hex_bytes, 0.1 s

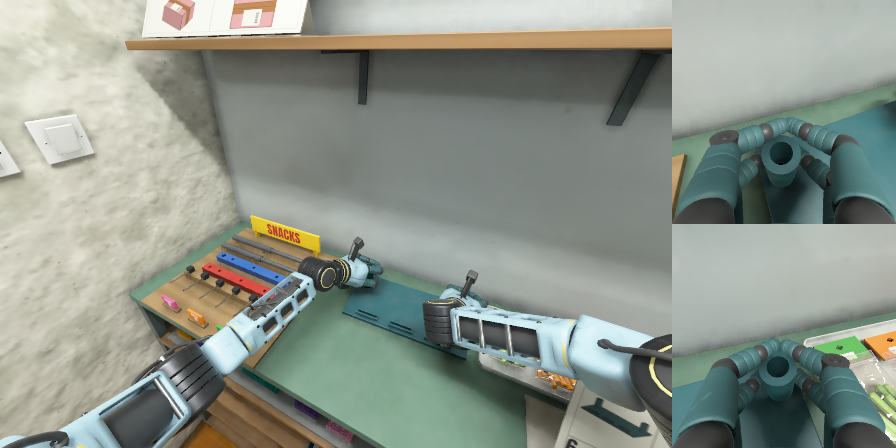R 322 527 471, 59 49 64, 74 0 -68, 0, tips 20 -11 130, 19 3 129, -19 15 130, -19 -25 132. L 102 524 586, 65 47 59, 67 0 -74, 0, tips 19 7 125, 19 -3 123, -19 -19 131, -19 14 130. Base. Head 20 32. Camera 584, 0 54 84, 100 0 0

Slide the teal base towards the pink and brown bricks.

7CC81C79B800800800FFF8008008008008008008008008008008008007D48277A5800800800FFF80084F82780078C84080078E84C800873846800800800800800
